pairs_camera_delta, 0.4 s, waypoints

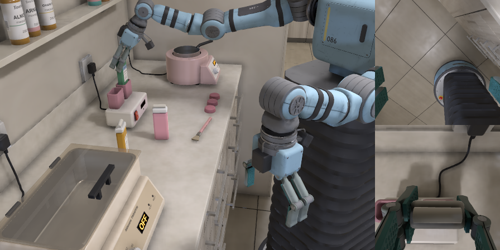R -253 -231 1368, -47 71 53, 22 -49 84, 49. L 168 155 738, 3 87 50, -54 -41 74, 120. Camera 681, -3 -87 -50

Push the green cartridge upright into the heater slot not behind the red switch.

R: position x=+1 y=+31 z=+19 grip=-10 | L: position x=+0 y=+0 z=+0
